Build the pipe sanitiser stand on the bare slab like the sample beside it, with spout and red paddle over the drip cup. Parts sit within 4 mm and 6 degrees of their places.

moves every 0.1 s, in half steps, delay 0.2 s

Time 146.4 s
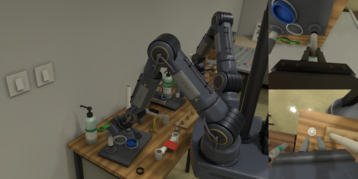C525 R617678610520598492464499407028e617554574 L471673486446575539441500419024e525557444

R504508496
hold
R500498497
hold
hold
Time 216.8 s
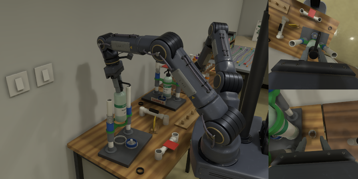C525 R584685645454582533559500581048e619569587 L485623503523597493470500405029e529558454

hold
hold
R502496496
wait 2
R500498497
hold
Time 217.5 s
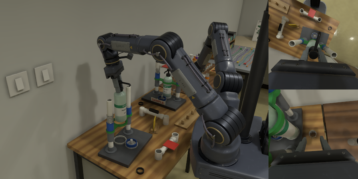C525 R584685645454582533559500581048e619568587 L485623503523597493470500405029e529558454

hold
L502498496500498500500
L500502494
L500504494500498500500
L500504494
L502504496
L502506496
L503506497
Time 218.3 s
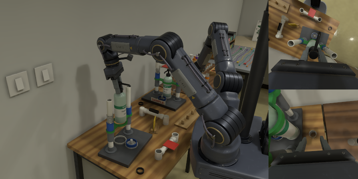C525 R584685645454582533559500581048e619568587 L485624502523597493471500404029e529558454

L501506499
L500502497
L500500497
hold
hold
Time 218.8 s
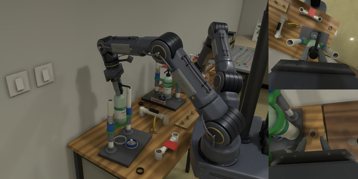C525 R584685645454582533559500581048e619568587 L484626502523597493471500404029e529558454

L503516497
R500498497 L503538497
R494508500501500501500 L502564496
R487520504 L500578497
R481534512 L502588496
R475542517501500501500 L503586497
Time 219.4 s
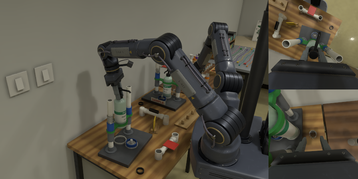C525 R583685645454582533559500581048e619569588 L485634502523597493471500404029e528559454

R477538513 L502568496500498500500
R484528509501500501472 L503550497
R491514505 L500526497
R496506501500500500500 L500510497
L500500497
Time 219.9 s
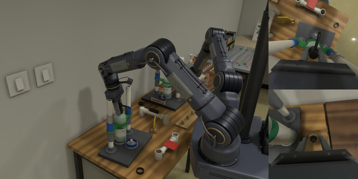C525 R578695649453582534559500581048e618578593 L485654502523597493472500404029e524564457

hold
R500500497 L503498497
hold
hold
hold
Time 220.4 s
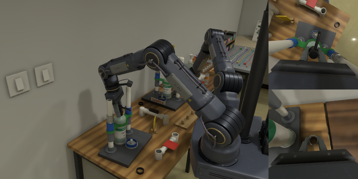C525 R577696649453582534559500581031e617579594 L484655502523597493472500404029e523565457

R500488497 L501500499501500499515
R506476495500498500500
R521468481500486500500
R540466461500470500500 L503500497500500500500
R557464438500454500500
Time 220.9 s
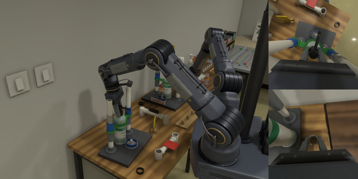C525 R577694649453582533558500581031e617577593 L484655502523597493472500404029e523565457

R565460420500440500500
R560456406500434500500
R550452396499432501500 L499496499
R531446391499432501500 L496480498
R512442387499434499500 L492460500
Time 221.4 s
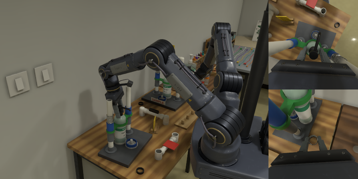C525 R591684631443582509515499599031e623569587 L485656502523597493472500404044e523565458

R486434386499436499500 L486438502
R465432389500442500500 L487430501500502500503
R445430394500450500500 L502440496500510500500
R431430396500456500500 L524460484500522500500
R422432404499462501500 L553476472501542501500
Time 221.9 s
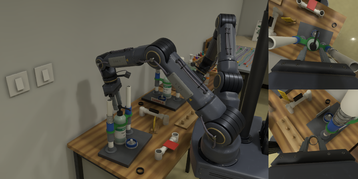C525 R590668603447582478462500592031e623556575 L482643503523597493471500404044e524563457

R416434409499466501500 L574486460501558501500
R410432412500468500500 L589500458501570501500
R408436416500472500500 L586520458500572500500
R405438418499476501500 L580540466500572500500
R402440418499476501500 L574558471500572500500
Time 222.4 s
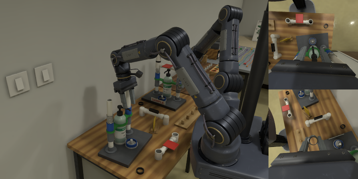C525 R569651580457582463435500576031e622544559 L498640495517597484432500427047e533553449

R404440423501478501500 L568570477500570500500
R401442422501480501500 L566580481500570500500
R398442422499482501500 L565584482503570500500
R399446424499482501500 L562582482503568500500
R397446424499482501500e453512523 L563580484501570499500
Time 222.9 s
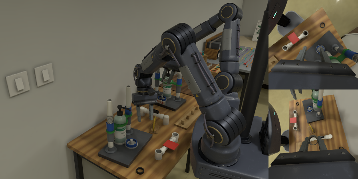C525 R543636560465582455421500561031e620542555 L516657489504597477402500483047e537549446

R395446419500482500500 L566580484501572499500
R401452422500484500500 L560574483501568499500
R398452417500484503500 L559572482503564500500
R400458415500484503500 L542556484501546501500
R403464413501484501500 L528540489500530500500
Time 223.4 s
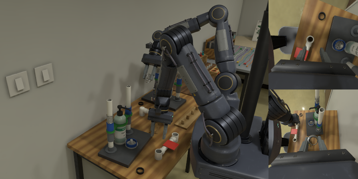C525 R519625542473582450413501549031e606545559 L530676485492598480408501538047e537552455

R415478420500486500500 L510520493
R430490428500490500500 L504508496501504499500
R458506457499494501500
R483516478
R497514494
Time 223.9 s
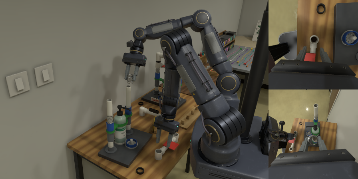C525 R494618521479582447407501537031e584551557 L536685483488598483420501560047e539555464

hold
hold
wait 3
R503500500 L501500501
hold
hold
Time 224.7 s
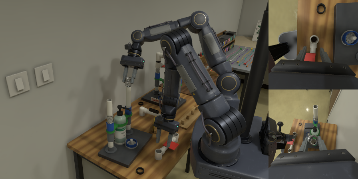C525 R493620519479582446407500536031e581552557 L536685483488598483420501559047e539555463

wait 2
R501500499
R503504500
R504508499
R503510497
R501510499
R501510499
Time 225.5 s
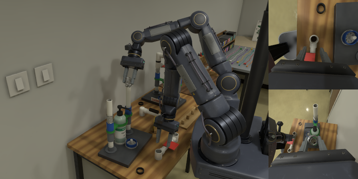C525 R494621520479582446407500537031e581552557 L536685483488598483420501559047e539556464

R501506499
hold
hold
R503516497
R503536497
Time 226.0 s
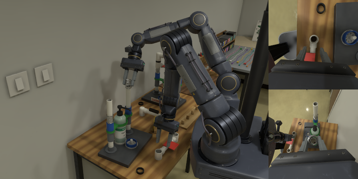C525 R494623520479582446407500537031e581553558 L536685483488598483420501559047e539556464

R501562499
R500576500 L500502497
R501584499e472532520 L497520494
R501582499e472532520 L495542491
R501566499e475528514 L493552490
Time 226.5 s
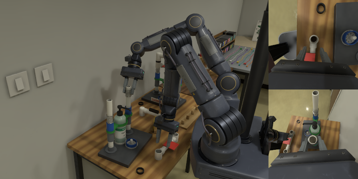C525 R494637520479582446407501536031e577556559 L536686483488598483420500559047e539556464

R501548499501500501516e483520508 L493550490501500501471
R501526499e490512504 L498534491
R501512499e494506503 L500516494
R501502499e496504501
L501502499
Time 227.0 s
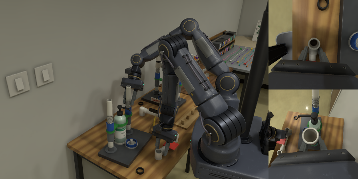C525 R493650520479582446407500536039e572562563 L535697481488598483420500559031e538563473

hold
hold
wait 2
R505482509 L499486499
R510466520500500500505 L494466500
R514450530 L477434502500498500500
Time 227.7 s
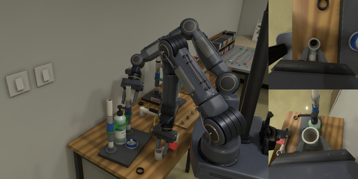C525 R494651520479582446407500536047e572562563 L535697481488598483420500559030e538563474

R517450533501500499500 L459410505
R516470545506496497500 L440392508500496500500
R518500559512492495500 L433384509500494500500
R524534586520486493500 L430382509500494500500
R528554606529480490500 L433384509500494500500
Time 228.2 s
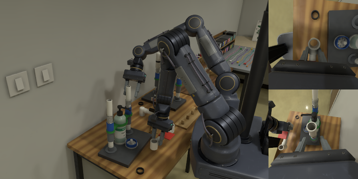C525 R497641528480583448407500536052e579558563 L527680482488598483419500558030e535553455

R532566619535478491500 L431380510500494500500
R530568618534478493500e483526518 L436384509
R532570622534478493500 L433382506499494501500
R530568621534478493500 L434386508499494501500
R526566619536478498500 L429388507500494500500
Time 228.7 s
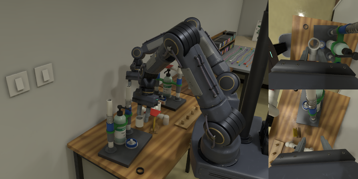C525 R503655555493594467402500520052e576562566 L509649485489598483416500554030e538546436

R526568619536476498500 L422392508500494500500
R525568620537476499500 L415406510
R525568620535478501500 L410424511500496500500
R523568616534480502500 L422456508501496501500
R521566605530482503500e487538522 L443490505500496503500
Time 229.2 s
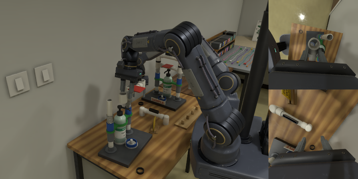C525 R510673586500600496400500499052e572569570 L490621487490598482414501550030e537546434

R516554577522486504500e489536521 L467516502
R507538547514492504500 L487528501
R503518519507496502500 L499522499
R501504504
hold
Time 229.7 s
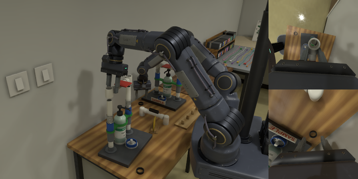C525 R514688609498598518401500485052e569577575 L476619489490598481412500548030e531551440

R501498499
hold
hold
hold
L502496496
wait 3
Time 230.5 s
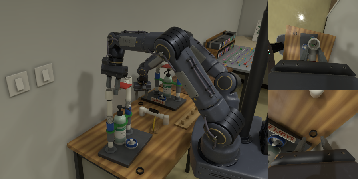C525 R515689610497598519401500485052e569578575 L476620489489598481412500548030e531551439

L501500499501500499500
L503504500503500497500
L503506500
L503508497503500500500
L503510497
L501510499
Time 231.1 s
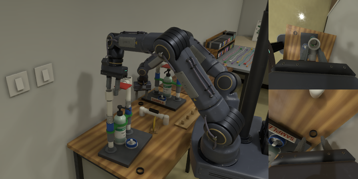C525 R515689610497598519401500485052e569578575 L476621489491598482412501548030e531551439

L501508499
L501508499
L501508499
L501506499
hold
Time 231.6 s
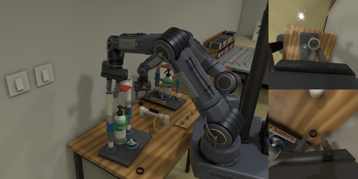C525 R515689610497598519401500485052e569578575 L477624489490598483412500548030e531551439

hold
hold
L502514496
R501500499 L502532496
R501516501 L502556496
R500532506 L501568499500498497500
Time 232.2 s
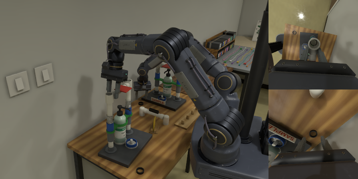C525 R515689610497598519401500485052e569578575 L477625489490598483412500548030e530552439

R500542506 L501562499
R500540506500500500471 L501544499500500500515
R500526503 L502524496
R501512501 L503510497
L501502499
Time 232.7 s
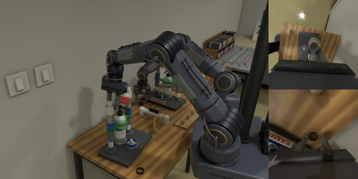C525 R514697611498598519401500485052e566583576 L476640489491598482412501547030e527555441

R501500499
hold
hold
hold
hold
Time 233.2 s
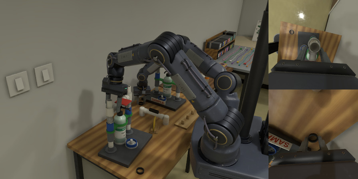C525 R514699612497598519401500485035e566585577 L477642489491598482412501548045e526555441

R502482496 L503482500
R499464490501498501500 L504462504
R493440466501492501500 L508434509
R488424441500486500500 L511416512500500500507
R483410421499482499500 L515420505500496500500
R481402410500478500500e523432460 L522434491500490500500
